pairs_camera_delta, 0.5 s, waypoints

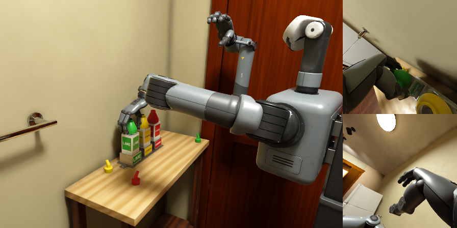R 178 -304 878, -49 51 -70, -23 -85 -47, 68, tips 17 4 124, 27 89 125, 6 89 125, -16 89 121. L -177 61 1035, -4 96 29, 75 -16 64, 58, tips 17 -9 124, 27 -84 125, 6 -84 125, -16 -84 121. Base. Camera 521, 4 -96 -28

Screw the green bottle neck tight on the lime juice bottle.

R: position x=+0 y=+0 z=-1 rotation rx=+0.0 ry=+0.1 rz=+0.0 grip=+1 thumb thumb_x=+0 thumb_y=+0 thumb_z=+0 index index_x=+0 index_y=-1 index_z=+0 middle middle_x=+0 middle_y=+0 middle_z=+0 ring ring_x=+0 ring_y=+0 ring_z=+0 | L: position x=+0 y=+1 z=-2 rotation rx=-0.1 ry=+0.3 rz=-0.1 grip=-21 thumb thumb_x=+0 thumb_y=-5 thumb_z=+0 index index_x=+0 index_y=+5 index_z=+0 middle middle_x=+0 middle_y=+5 middle_z=+0 ring ring_x=+0 ring_y=+5 ring_z=+0 | base forward=+0 left=+0 turn_left=+0.0
